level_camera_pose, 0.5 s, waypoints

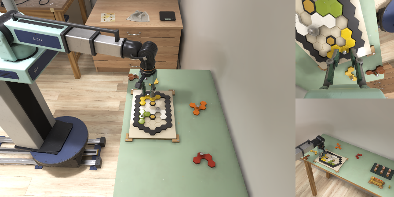R 3 701 721, 0 100 0, -92 0 40, 32. Base. Camera 1606, 0 72 70, 100 0 0
R501675430500600500408500540032 B500500500

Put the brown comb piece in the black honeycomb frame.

R490668457500600500418500558032
